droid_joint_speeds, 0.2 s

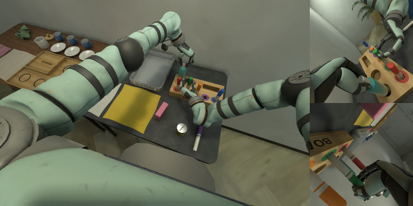R joints 85 24 -129 96 -7 -94 86, 523 -22 146, 99 -10 -4, 10 99 1, 14, tips 12 27 104, 17 53 105, 4 54 105. L joints 82 10 -56 13 132 -87 -56, 604 27 172, 0 0 -100, 2 100 0, 13, tips 13 -25 105, 17 -50 106, 4 -51 105. Torso joints 326. Base. Head 17 57. Camera 86 20 639, 47 16 -87, 29 -96 -2

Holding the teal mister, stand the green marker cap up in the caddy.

[-0.16, -0.04, 0.03, -0.17, -0.13, 0.06, -0.02, 1.00, 0.000, 0.000, 0.000, 0.000, 0.000, 0.000, 0.000, 0.000, 0.000, 0.02, -0.03, 0.01, -0.07, 0.01, -0.01, -0.03, 1.00, 0.000, 0.000, 0.000, 0.000, 0.000, 0.000, 0.000, 0.000, 0.000, 0.001, 0.000, 0.000, 0.00, 0.00, 0.00]
